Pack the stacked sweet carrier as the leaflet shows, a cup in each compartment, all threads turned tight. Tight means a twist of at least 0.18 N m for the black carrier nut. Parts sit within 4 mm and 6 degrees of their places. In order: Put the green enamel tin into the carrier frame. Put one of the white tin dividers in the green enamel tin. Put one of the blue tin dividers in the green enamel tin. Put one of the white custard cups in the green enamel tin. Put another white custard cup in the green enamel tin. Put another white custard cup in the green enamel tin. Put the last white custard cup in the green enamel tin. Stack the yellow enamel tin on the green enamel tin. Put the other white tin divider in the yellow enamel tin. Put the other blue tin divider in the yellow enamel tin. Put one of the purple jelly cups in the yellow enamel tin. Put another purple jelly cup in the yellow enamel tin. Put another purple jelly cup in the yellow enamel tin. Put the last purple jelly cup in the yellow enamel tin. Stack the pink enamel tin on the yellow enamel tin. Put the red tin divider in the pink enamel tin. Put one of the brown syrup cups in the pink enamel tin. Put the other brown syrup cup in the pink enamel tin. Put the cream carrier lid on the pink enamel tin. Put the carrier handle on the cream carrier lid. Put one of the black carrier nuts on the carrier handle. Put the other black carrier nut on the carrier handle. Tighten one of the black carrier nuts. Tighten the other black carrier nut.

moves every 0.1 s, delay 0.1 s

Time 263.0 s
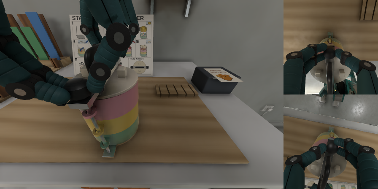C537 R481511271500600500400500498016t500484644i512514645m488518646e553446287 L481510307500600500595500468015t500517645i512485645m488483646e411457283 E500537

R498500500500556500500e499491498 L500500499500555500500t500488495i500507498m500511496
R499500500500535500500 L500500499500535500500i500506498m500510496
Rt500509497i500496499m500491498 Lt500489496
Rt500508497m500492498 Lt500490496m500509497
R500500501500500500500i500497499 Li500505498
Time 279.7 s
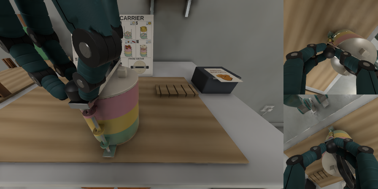C536 R483511272500600500411500545014t500484644i512514646m488516647e555445288 L483509307500600501543500410013t500515644i512484646m488485645e412458284 E500537

Lt500494498i500505499m500505499
Rt500520490i500487495m500480491 L500499500500499500500t500501500i500499500m500499500
L501499500500495500500t500502500i500498500m500498500
L501500500500480500500t500502500i500497500m500497500
L501500500500463500500
L501500501500454500500
L501500501500451500500t500500499i500501499
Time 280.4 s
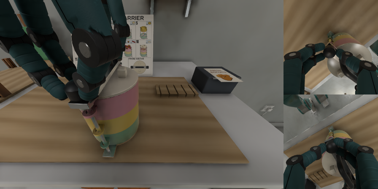C536 R483511272500600500411500545014t500484644i512514646m488516646e555445288 L483509307500600501568500426021t500519645i512480646m488481646e413457284 E500537

L501499501500450500500
L501499501500450500500i500501500
L500500501500451500500
L500500501500451500500
L500500501500450500500e499494499
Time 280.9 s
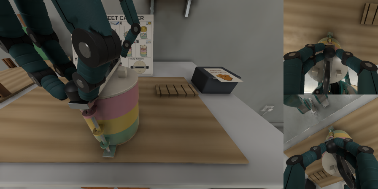C536 R483511272500600500411500545014t500484644i512514646m488516646e555445288 L484509308500600500599500510021t500519644i512481646m488481646e413457284 E500537

L500500501500454500500
L499499501500471500500
L500500500
L500500500
hold
